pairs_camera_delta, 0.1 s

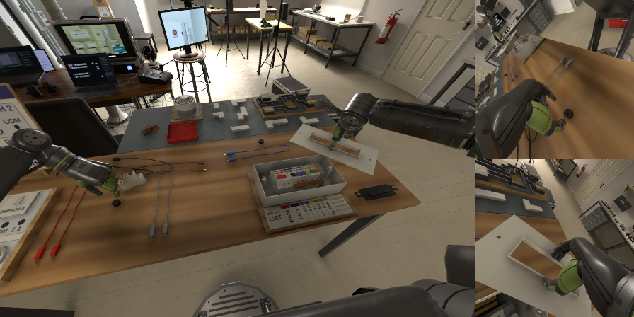R 370 -62 651, 1 69 72, 59 -59 55, 47, tips 15 15 124, 24 77 125, 7 77 125, -10 42 56, -22 42 51. L -432 115 563, -1 69 72, -100 -6 4, 28, tips 15 -17 124, 15 -77 125, 6 -44 74, -10 -40 66, -21 -39 60. Camera 562, 0 -69 -73

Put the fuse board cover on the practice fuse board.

R: position x=-52 y=+27 z=-25 rotation rx=-0.1 ry=-12.1 rz=-12.0 grip=-15 thumb thumb_x=+1 thumb_y=+23 thumb_z=-5 index index_x=-1 index_y=-12 index_z=-2 middle middle_x=+0 middle_y=-12 middle_z=-3 ring ring_x=+0 ring_y=+0 ring_z=+1 little little_x=+0 little_y=+0 little_z=+0 | L: position x=+0 y=+0 z=+0 grip=+1 thumb thumb_x=+0 thumb_y=+0 thumb_z=+0 index index_x=+0 index_y=+0 index_z=+0 middle middle_x=+0 middle_y=+0 middle_z=+0 ring ring_x=+0 ring_y=+0 ring_z=+0 little little_x=+0 little_y=+0 little_z=+0
